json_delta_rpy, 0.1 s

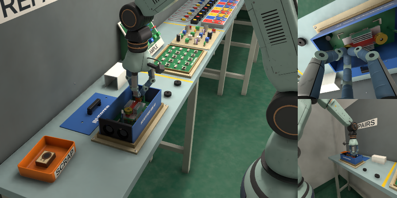R 407 -70 87, 0 -1 -100, 78 63 -1, 2, tips 0 -9 146, 8 4 145, -7 5 145. Base. Camera 48 700 613, 33 -77 -54, -92 -39 0

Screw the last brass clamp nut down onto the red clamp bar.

{"arm": {"position": {"x": -0.1, "y": 0.1, "z": 0.7}, "rotation": {"roll": 0.0, "pitch": 0.0, "yaw": -12.5}, "grip": 0.00, "thumb": {"thumb_x": 0.0, "thumb_y": 0.8, "thumb_z": -1.3}, "index": {"index_x": -2.2, "index_y": -0.3, "index_z": -1.3}, "middle": {"middle_x": 2.2, "middle_y": -1.3, "middle_z": -1.2}}}
